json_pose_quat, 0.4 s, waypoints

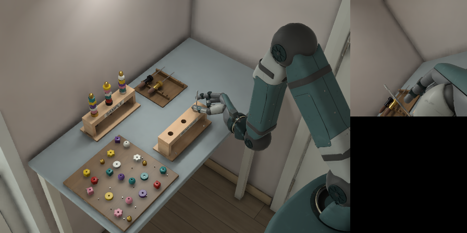R 579 -4 107, 81 54 -22, 55 -84 0, 15, tips 16 27 124, 15 69 125, 6 44 65. Base. Camera -91 673 1090, 51 -44 -74, -64 -76 2
{"arm": {"position": [0.579, -0.004, 0.107], "rotation": [0.181, -0.749, -0.223, -0.597], "gripper": 0.015, "thumb": [0.016, 0.027, 0.124], "index": [0.015, 0.069, 0.125], "middle": [0.006, 0.044, 0.065]}, "base": [0.000, 0.000, 0.000]}

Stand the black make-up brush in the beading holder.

{"arm": {"position": [0.594, -0.005, 0.175], "rotation": [0.159, -0.770, -0.253, -0.564], "gripper": 0.016, "thumb": [0.016, 0.025, 0.124], "middle": [0.006, 0.043, 0.073]}}
